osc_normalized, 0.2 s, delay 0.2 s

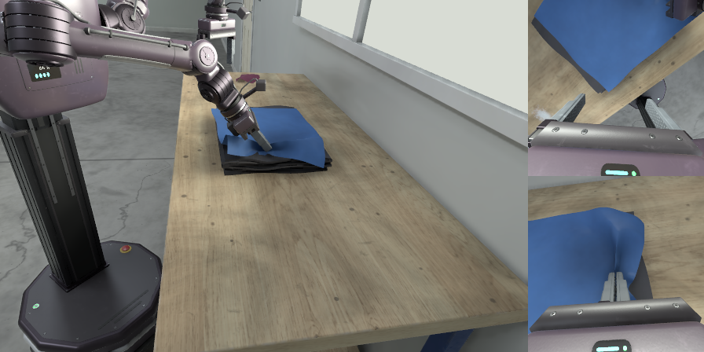R 553 287 56, 46 44 -77, 69 -72 0, 2. L 293 383 212, 0 0 -100, 0 -100 0, 110. Camera 972 -378 442, -45 72 -52, 82 57 7

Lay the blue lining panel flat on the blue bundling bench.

[0.046, -0.061, 0.139, 0.000, 0.000, 0.000, 0.91, 0.000, 0.000, 0.000, 0.000, 0.000, 0.000, -1.00]
